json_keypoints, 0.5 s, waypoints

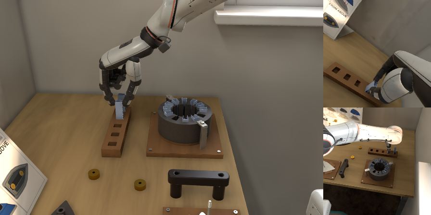R 602 -467 87, 8 -1 -100, 99 -12 8, 6, tips 21 46 177, 23 84 179, 9 62 105, -14 58 94, -30 56 85. Base. Camera 551 370 518, -8 -87 -48, -100 8 1
{"arm": {"points": [593.1, -465.0, 206.2, 589.6, -465.0, 85.6, 614.9, -468.1, 87.6], "thumb": [21.5, 46.3, 176.8], "index": [22.6, 84.4, 178.6], "middle": [9.0, 62.0, 105.1], "ring": [-14.0, 57.5, 93.9], "little": [-30.2, 55.7, 84.7]}, "base": [0.0, 0.0, 0.000]}

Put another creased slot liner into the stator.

{"arm": {"points": [590.0, -462.7, 267.0, 588.5, -462.4, 146.6, 608.3, -464.7, 148.0], "thumb": [22.4, 54.2, 174.4], "index": [23.3, 76.4, 176.1], "middle": [9.1, 62.2, 97.1], "ring": [-13.9, 57.4, 86.5], "little": [-29.3, 56.8, 77.4]}, "base": [0.0, 0.1, 0.000]}
